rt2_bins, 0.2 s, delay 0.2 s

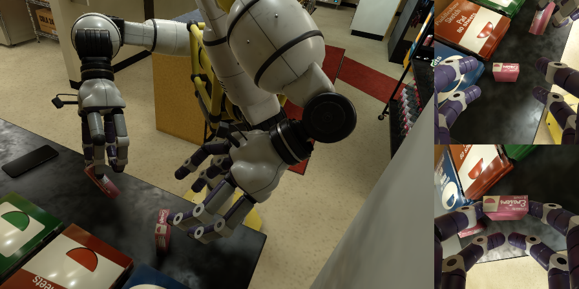R 525 456 117, 1 66 -76, 31 -72 -62, 63, tips 30 -45 235, 29 43 235, -29 14 227, -29 -15 227. L 341 660 180, 68 -20 -71, -28 -96 1, 100, tips 29 62 235, 29 -63 234, -29 -63 234, -29 63 235. Camera 435 1061 671, -26 -74 -62, -96 27 9

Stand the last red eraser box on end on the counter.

0 134 122 122 109 85 172 195 128 128 128 128 128 128 128 128 128 128 128 128 128 128 128 128 128 128 129 128 128 128 128 128 128 128 128 128 128 128 128
